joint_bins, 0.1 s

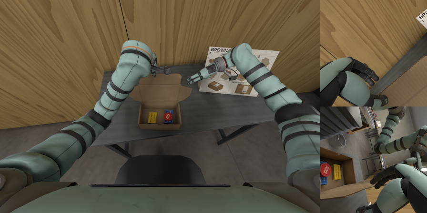R joints 51 51 -32 82 149 -95 -71, 504 -169 1045, 26 46 -85, -52 80 28, 49, tips 13 8 105, 18 70 105, 3 70 105. L joints 52 11 -27 119 58 -139 101, 487 23 1124, 27 -14 -95, -96 0 -28, 30, tips 13 -18 105, 18 -61 105, 3 -61 106. Torso joints 307. Base. Head 0 53. Camera 100 -2 1424, 55 0 -83, 0 -100 0

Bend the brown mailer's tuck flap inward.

128 128 128 128 128 128 128 156 128 128 128 128 128 128 128 128 128 127 131 123 125 123 138 126 57 128 128 128 128 128 128 128 128 128 128 128 128 128 128 128
